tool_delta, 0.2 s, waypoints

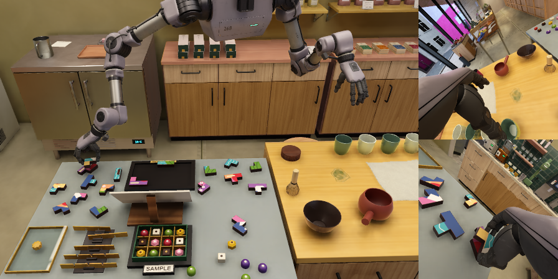R -529 897 1142, -1 100 0, -98 -1 -21, 45, tips 15 17 124, 23 77 125, 5 77 125, -12 43 56, -28 40 51. L 553 642 1228, 0 100 0, -36 0 93, 96, tips 15 12 123, 26 -105 124, 5 -106 125, -16 -106 122, -40 -102 103. Base. Camera 953, -1 57 82, 100 1 0

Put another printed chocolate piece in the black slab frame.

R517446500501500506486t501510499i500495499m500495499r500500500l500500500 L500500500 B500500500
